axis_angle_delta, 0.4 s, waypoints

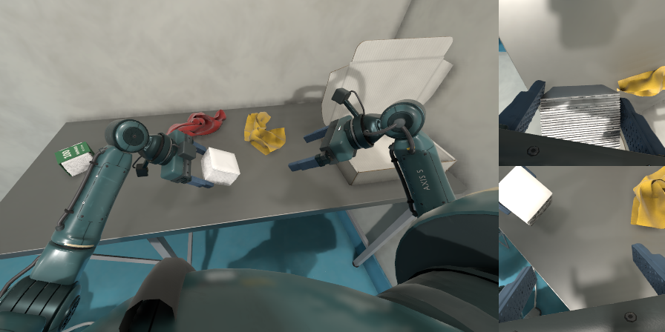R 419 -276 975, 53 51 -67, 68 -73 -1, 110. L 492 -44 919, 8 -65 -75, 93 -23 30, 82. Base. Camera 105 -27 1315, 65 -23 -72, -33 -94 0

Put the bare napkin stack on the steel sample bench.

right position: 0.0 0.0 0.0
left position: 1.1 -0.3 -3.8; rotation: -0.73 0.47 -0.50 9.4; gripper: 7.6
base: 0.0 0.0 0.0
